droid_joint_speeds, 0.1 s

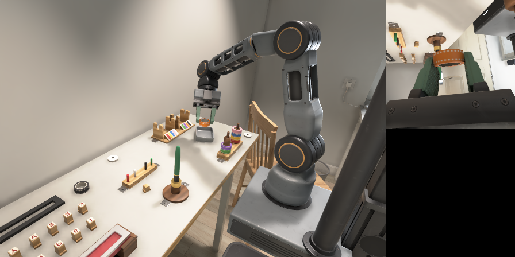R joints 16 10 112 28 88 37, 385 1 156, -30 57 -77, -88 -48 -2, 40. Torso joints 434. Base. Camera 46 704 494, 43 -79 -44, -86 -51 7

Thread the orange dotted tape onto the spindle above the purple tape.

[0.54, -0.13, 0.22, -0.38, 0.18, -0.53, 0.63, 0.000, 0.000, 0.000, 0.00]
